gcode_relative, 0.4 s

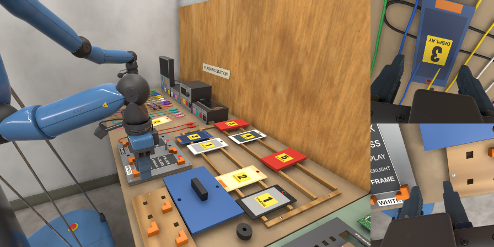R 336 -337 52, 0 0 -100, -13 -99 0, 32. L 591 480 24, 0 0 -100, 11 -99 0, 78. Base. Camera 196 -800 405, 46 78 -42, 85 -52 -2

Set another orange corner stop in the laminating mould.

T1 G91 G1 X11.3 Y-80.9 Z-9.1 A0.0 B0.0 C0.0 S35.1
